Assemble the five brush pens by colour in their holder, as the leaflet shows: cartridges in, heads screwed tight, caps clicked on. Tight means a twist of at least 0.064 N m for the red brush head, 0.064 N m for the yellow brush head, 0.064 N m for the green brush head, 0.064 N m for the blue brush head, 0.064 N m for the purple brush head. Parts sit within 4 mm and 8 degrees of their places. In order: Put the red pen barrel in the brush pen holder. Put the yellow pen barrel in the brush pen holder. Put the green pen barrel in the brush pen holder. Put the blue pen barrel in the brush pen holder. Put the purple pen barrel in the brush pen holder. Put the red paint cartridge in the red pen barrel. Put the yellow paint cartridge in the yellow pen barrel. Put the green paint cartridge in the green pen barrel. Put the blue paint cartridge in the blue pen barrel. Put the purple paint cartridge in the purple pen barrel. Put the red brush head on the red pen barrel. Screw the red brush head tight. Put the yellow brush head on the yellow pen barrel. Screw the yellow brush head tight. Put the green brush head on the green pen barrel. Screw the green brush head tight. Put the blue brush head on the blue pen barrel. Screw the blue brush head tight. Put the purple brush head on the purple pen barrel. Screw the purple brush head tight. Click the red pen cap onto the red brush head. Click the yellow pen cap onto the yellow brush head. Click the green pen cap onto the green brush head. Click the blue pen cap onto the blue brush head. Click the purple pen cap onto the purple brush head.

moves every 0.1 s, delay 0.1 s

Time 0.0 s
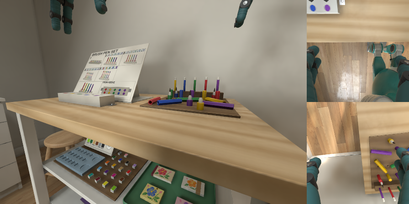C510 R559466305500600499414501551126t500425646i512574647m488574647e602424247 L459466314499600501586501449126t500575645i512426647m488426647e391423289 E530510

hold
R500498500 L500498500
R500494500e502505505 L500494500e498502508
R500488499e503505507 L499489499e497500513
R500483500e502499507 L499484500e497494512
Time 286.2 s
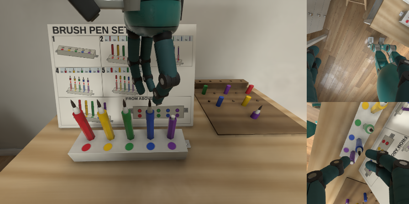C536 R500524291501600500450501587026t500478645i512521647m488521647e570476310 L397465237499600500592501540126t500575645i512426647m488426647e395416163 E476537

R552501516500473500500
R559509518500468500500
R562513520500466499500
R561514520500467499500
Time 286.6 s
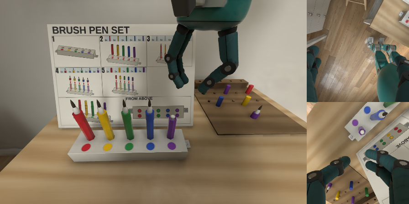C536 R523525298501600500419501559026t500478645i512521647m488521647e593471305 L398465237499600500592501540126t500575645i512426647m488426647e395416163 E476537

R560516521500469500500
R559518522500471500500
R559521524501472500500
R558521523501472500500
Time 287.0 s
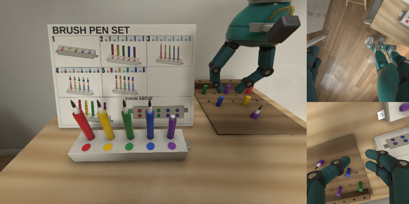C536 R549532307501600500402501518026t500478645i512521647m488521647e618464290 L398465237499600500592501540126t500575645i512426647m488426647e395416163 E476537

R559518519500469500500
R559515514500465500500
R557514510500464500500
R551515507500466499500
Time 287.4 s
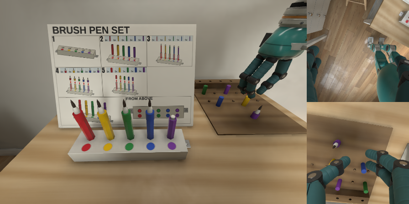C536 R574540314500600500404500472026t500478645i512521647m488521647e629453275 L398465237499600500592501540126t500575645i512426647m488426647e395416163 E476537

R534519505501477499500
R516521502500489500500
R504514501500496500500
R501505500
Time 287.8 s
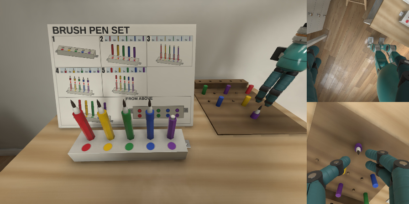C536 R587548316499600499416499446026t500478645i512521647m488521647e631450270 L397465237499600500592501540126t500575645i512426647m488426647e395416163 E476537

hold
hold
R500509500
R500519500
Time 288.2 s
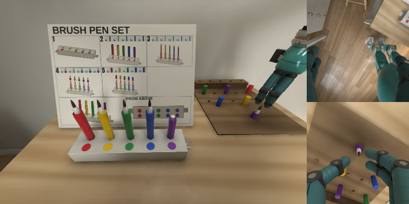C536 R587548316500600500416500446026t500478645i512521647m488521647e631450270 L398465237499600500592501540126t500575645i512426647m488426647e395416163 E476537

R500525500
R500524500
R500519500
R500512500
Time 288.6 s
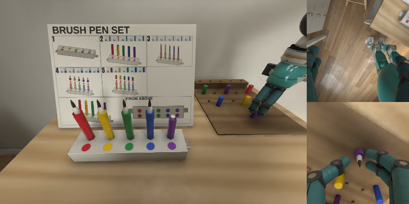C536 R587559315500600500416500446026t500478645i512521647m488521647e631456273 L398465237499600500592501540126t500575645i512426647m488426647e395416163 E476537

R500506500
hold
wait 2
Rt500505500i500495500m500494500
hold
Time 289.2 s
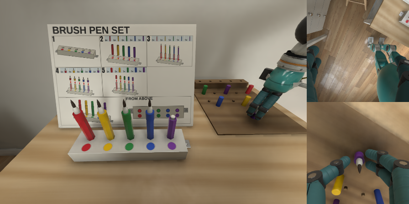C536 R587561315500600500416500446026t500478645i512521647m488521647e631459274 L398465237499600500592501540126t500575645i512426647m488426647e395416163 E476537

Rt500505500i500495500m500494500
R500501500t500505500i500495500m500494500
Rt500505500i500495500m500494500
Rt500501500i500495500m500497500
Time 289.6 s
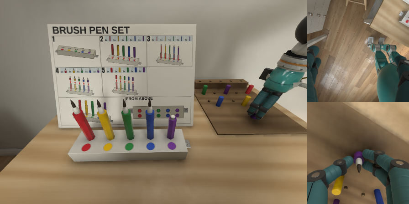C536 R587561315500600500416500446015t500483645i512516647m488515647e631459274 L398465237499600500592501540126t500575645i512426647m488426647e395416163 E476537

R500500500t500501500i500499500m500498499
Rt500507497i500496498m500494497
Rt500514494i500492496m500490495
Rt500518492i500488495m500487495
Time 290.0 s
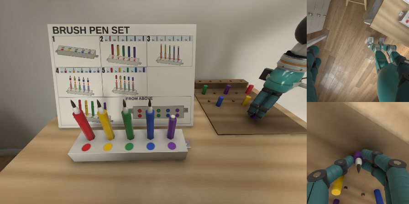C536 R587561315500600500416500446011t500485646i512513647m488513647e631459274 L398465237499600500592501540126t500575645i512426647m488426647e395416163 E476537

Rt500516493
Rt500510496i500492497m500491497
hold
hold
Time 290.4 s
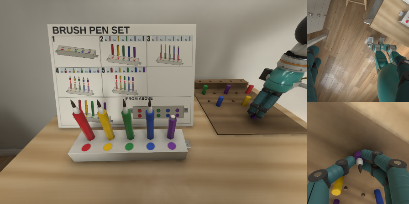C536 R587561315500600500416500446008t500487645i512513646m488511647e631459274 L398465237499600500592501540126t500575645i512426647m488426647e395416163 E476537

hold
hold
hold
hold
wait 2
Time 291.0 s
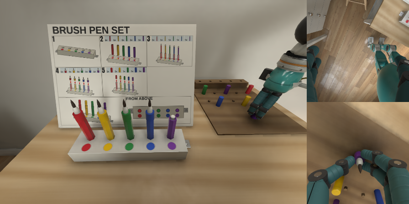C536 R587561315500600500416500446008t500487645i512513646m488511646e631459274 L398465237499600500592501540126t500575645i512426647m488426647e395416163 E476537

R500496500
R500488500
R496476500500497500500
R490464498500492500500
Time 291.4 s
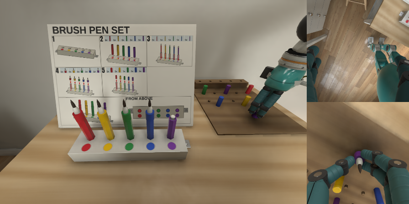C536 R587560315500600500416500446008t500487645i512513646m488511647e631457273 L398465237499600500592501540126t500575645i512426647m488426647e395416163 E476537

R478460496500483500500
R465465493500473500500
R456472492499466500500t500512495i500490496
R455478491499463500500t500514494i500489495m500490496
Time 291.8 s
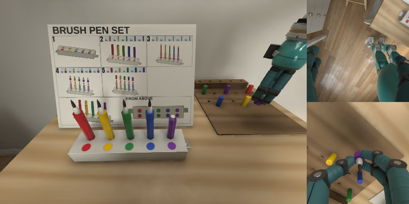C536 R578543314500600501432500427009t500487645i512513646m488511647e631452272 L398465237499600500592501540126t500575645i512426647m488426647e395416163 E476537

R457482490499462500500i500488495m500489495
R459485488500462500500t500512495i500490496m500491496
R462487488500463500500t500510496i500492497m500492497e483514522
R465489487500464500500
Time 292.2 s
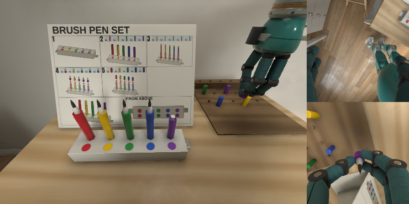C536 R559535310500600500481499402008t500487645i512512646m488511646e626459281 L398465237499600500592501540126t500575645i512426647m488426647e395416163 E476537

R465490486499463500500
R464492485499463500500
R463493485499463500500
R462495485500463500500
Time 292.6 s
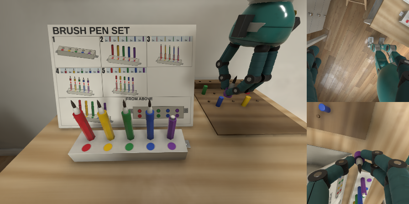C536 R546531305500600499529499404009t500487645i512513646m488511647e617465291 L398465237499600500592501540126t500575645i512426647m488426647e395415163 E476537

R461496484500463500500
R458497483500463500500
R457498484500464500500
R456499484500463500500
